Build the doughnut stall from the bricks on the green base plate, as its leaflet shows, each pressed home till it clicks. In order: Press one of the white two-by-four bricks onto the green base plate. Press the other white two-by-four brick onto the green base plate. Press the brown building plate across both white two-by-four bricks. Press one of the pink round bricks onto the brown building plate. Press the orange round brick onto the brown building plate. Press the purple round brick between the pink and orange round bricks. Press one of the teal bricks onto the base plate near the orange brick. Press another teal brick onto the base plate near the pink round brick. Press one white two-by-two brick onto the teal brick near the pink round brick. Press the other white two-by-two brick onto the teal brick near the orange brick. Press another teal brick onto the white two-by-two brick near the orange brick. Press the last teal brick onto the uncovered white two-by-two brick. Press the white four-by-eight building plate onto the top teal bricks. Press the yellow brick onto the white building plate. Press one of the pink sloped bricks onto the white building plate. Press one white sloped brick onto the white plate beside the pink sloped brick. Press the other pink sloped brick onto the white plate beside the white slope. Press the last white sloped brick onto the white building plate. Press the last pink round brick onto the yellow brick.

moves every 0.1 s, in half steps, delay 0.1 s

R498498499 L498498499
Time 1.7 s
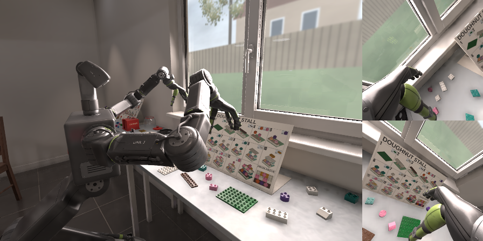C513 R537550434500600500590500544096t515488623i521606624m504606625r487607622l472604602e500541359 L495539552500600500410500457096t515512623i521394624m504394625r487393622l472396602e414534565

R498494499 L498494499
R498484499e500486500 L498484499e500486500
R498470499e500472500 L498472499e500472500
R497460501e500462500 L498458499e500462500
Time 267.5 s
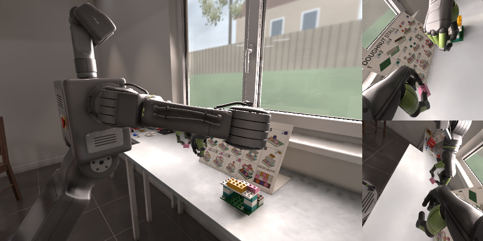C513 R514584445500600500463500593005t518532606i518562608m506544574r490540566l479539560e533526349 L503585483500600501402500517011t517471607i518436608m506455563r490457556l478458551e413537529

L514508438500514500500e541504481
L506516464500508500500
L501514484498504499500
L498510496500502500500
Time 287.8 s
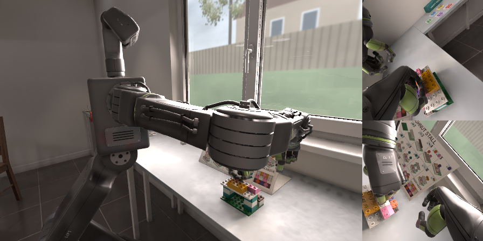C513 R579578398500600500540500592005t518532606i518562608m506543574r490540566l479539560e522522321 L550595411499600501439498579000t517461604i520451605m507457574r490460566l479461560e497543495

Lt500501501i499498502r500500499
Lt501499500i500500501m500500498r500500497l500500498
L499530510t501497499i500502500m500500497
L498514508500500500500t501496500r500500497l501500497
L497496503499500498500t501496500m500500498
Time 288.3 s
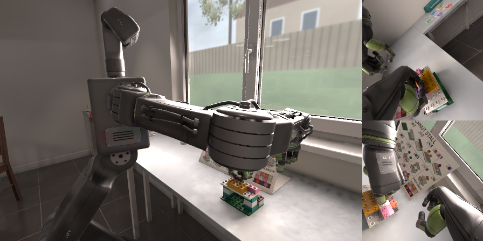C513 R580578398500600500540500592005t518532606i518562608m506543574r490540566l479539560e522522321 L550595411499600501439499579000t517462603i520451604m507457571r490460564l479461558e497543495

L497486503499500498500t501499501i500498501l501500499
L498478501t501503502i499493502m499500502r500500502l500500501
L493464504t500506503i498489502l500500503
L490456512t499505502
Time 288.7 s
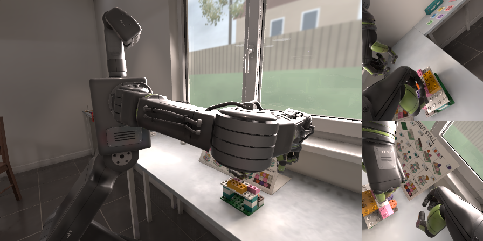C513 R580579398500600500540500592005t518532606i518562608m506543574r490540566l479539560e522521320 L550591412500600500439500579000t518464606i519444607m506457572r490460564l479461558e497542497

L480466542t499510502i498488501m500500502r500500502e494478544
L466482576500502500500l500500501
L459494596500504500500
L456500600t500502499
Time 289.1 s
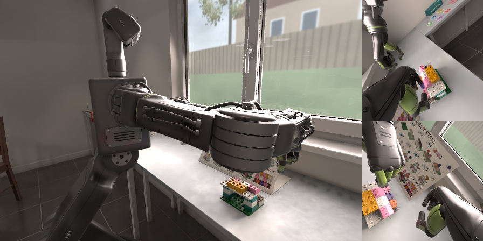C513 R580579398500600500540500592005t518532606i518562608m506543574r490540566l479539560e522522320 L545586423501600500440500580012t517472608i517433608m506457574r490460566l479461560e495539506

L454504599500502500500
L454506599500504500500
L455506600
L457506600499504502500
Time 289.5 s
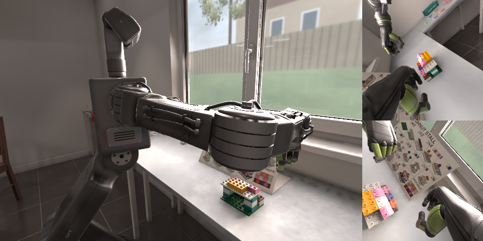C513 R580578398500600500540500592005t518532606i518562608m506543574r490540566l479539560e521522320 L534588447502600500442501581014t517473607i517432608m506457574r490460566l479461560e478540531

L457506600e427486569
L457506600e425482562
L457506600502502501500
L457506600502504501500
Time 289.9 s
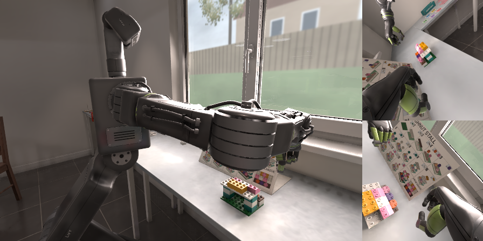C513 R580578398500600500540500592005t518532606i518562608m506543574r490540566l479539560e522521320 L525589469501600500443501582014t517473607i517432608m506457574r490460566l479461560e461537545

L457504600500504500500
L459504601
L459506601499502502500
L463506602
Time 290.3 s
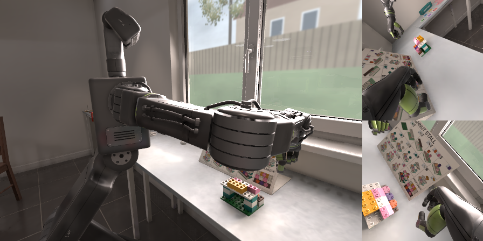C513 R580578398500600500540500592005t518532606i518562608m506543574r490540566l479539560e522521320 L517591491501600500445501584014t517473607i517432608m506457574r490460566l479461560e442534553

L463506604502502501500
L465506604502504501500
L467510603
L469510603e455480506
